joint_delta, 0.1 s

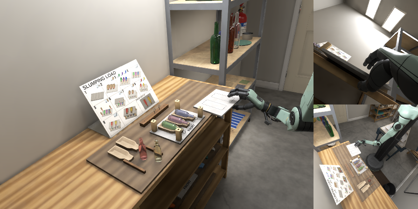R joints 74 11 57 114 -86 -117, 451 -379 25, 96 4 -29, 29 1 96, 58, tips 20 18 149, 30 95 150, 8 94 150, -13 48 80. Torso joints 672. Base. Camera 219 786 697, 47 -73 -50, -86 -49 -10

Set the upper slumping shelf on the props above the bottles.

R479515479509516486492t500502500i500495500m500495500r500500500 B500500500
